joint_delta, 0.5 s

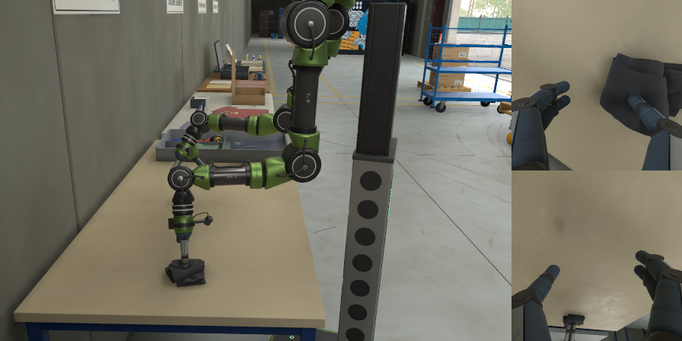R joints -7 16 74 35 -66 141, 578 -77 927, -16 17 -97, -72 -69 0, 110, tips 0 -64 145, 12 63 147, -12 63 147. L joints 24 -7 95 -19 -90 -84, 395 345 873, 18 -31 -94, -46 82 -35, 85, tips 0 55 145, 12 -47 147, -12 -47 147. Torso joints 788. Base. Camera -187 1463 1556, 29 -90 -32, -95 -31 2

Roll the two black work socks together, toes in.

R500500500500500500501t500499500i500500500m500500500 L435508485435472560495t500495500i500500500 B500500500
